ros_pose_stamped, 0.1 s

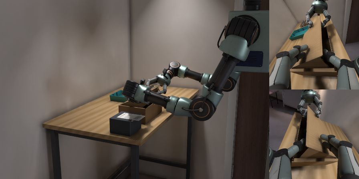R 550 -88 127, 27 87 -41, 91 -9 41, 39, tips 0 -29 144, 12 24 145, -12 31 145. L 556 73 126, 21 -89 -41, -91 -3 -41, 39, tips 0 29 144, 12 -24 145, -12 -31 145. Base. Camera -41 1454 537, 40 -89 -24, -91 -41 -1
right_pose: {position: {x: 0.5503, y: -0.0881, z: 0.1271}, orientation: {x: -0.541, y: -0.642, z: -0.500, w: 0.212}}
right_gripper: {position: 0.0391}
right_thumb: {thumb_x: 0.0000, thumb_y: -0.0288, thumb_z: 0.1438}
right_index: {index_x: 0.0115, index_y: 0.0241, index_z: 0.1446}
right_middle: {middle_x: -0.0115, middle_y: 0.0306, middle_z: 0.1453}
left_pose: {position: {x: 0.5556, y: 0.0733, z: 0.1262}, orientation: {x: 0.520, y: -0.659, z: 0.494, w: 0.229}}
left_gripper: {position: 0.0393}
left_thumb: {thumb_x: 0.0000, thumb_y: 0.0290, thumb_z: 0.1438}
left_index: {index_x: 0.0115, index_y: -0.0235, index_z: 0.1446}
left_middle: {middle_x: -0.0115, middle_y: -0.0314, middle_z: 0.1455}
base: {forward: 0.0000, left: 0.0000, turn_left: 0.000}

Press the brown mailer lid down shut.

right_pose: {position: {x: 0.5490, y: -0.0866, z: 0.1248}, orientation: {x: -0.535, y: -0.648, z: -0.500, w: 0.207}}
right_gripper: {position: 0.0181}
right_thumb: {thumb_x: 0.0000, thumb_y: -0.0253, thumb_z: 0.1444}
right_index: {index_x: 0.0115, index_y: 0.0189, index_z: 0.1451}
right_middle: {middle_x: -0.0115, middle_y: 0.0187, middle_z: 0.1449}
left_pose: {position: {x: 0.5546, y: 0.0723, z: 0.1236}, orientation: {x: 0.513, y: -0.666, z: 0.494, w: 0.224}}
left_gripper: {position: 0.0253}
left_thumb: {thumb_x: 0.0000, thumb_y: 0.0250, thumb_z: 0.1438}
left_index: {index_x: 0.0115, index_y: -0.0184, index_z: 0.1445}
left_middle: {middle_x: -0.0115, middle_y: -0.0184, middle_z: 0.1446}
